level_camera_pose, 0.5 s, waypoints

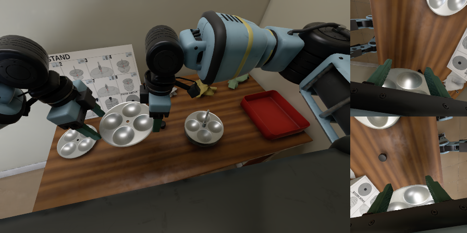R -61 339 248, -19 98 -2, 15 0 -99, 71. L -227 339 223, 18 98 3, -16 0 99, 71. Base. Camera 562, 0 80 60, 100 0 0
R485585312481598498515500401071 L443585306518598503484500599071 B500500500

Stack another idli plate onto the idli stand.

R482585311478598497514500401069 L445585306521598504484499599070 B500501501
